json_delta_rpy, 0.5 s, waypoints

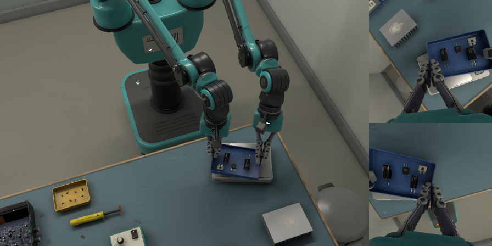R 753 -4 74, 11 -6 -99, -49 -87 0, 1. L 822 127 77, 44 -23 -87, -50 -87 -2, 1. Camera 1296 -218 1150, -53 12 -84, 30 95 -5

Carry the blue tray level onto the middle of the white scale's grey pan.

{"right": {"position": {"x": -8.0, "y": 51.2, "z": -6.2}, "rotation": {"roll": -0.1, "pitch": -0.3, "yaw": -0.1}, "grip": 0.00}, "left": {"position": {"x": -7.9, "y": 49.7, "z": -6.1}, "rotation": {"roll": -1.0, "pitch": 0.1, "yaw": 0.0}, "grip": 0.00}}
